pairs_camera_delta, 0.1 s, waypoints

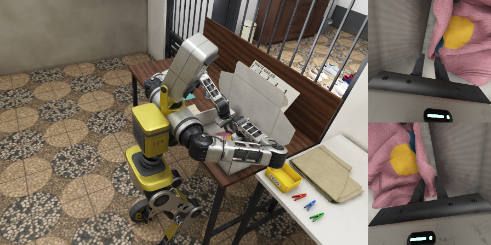R 328 113 1460, 23 52 82, 82 -56 12, 26. L 266 39 1540, 33 64 69, -82 56 -13, 26. Base. Camera 1824, 8 -76 -64

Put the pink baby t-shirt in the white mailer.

R: position x=-8 y=-23 z=-20 rotation rx=-0.1 ry=+0.1 rz=-0.1 | L: position x=-8 y=-16 z=-13 rotation rx=+0.4 ry=+0.6 rz=-0.4
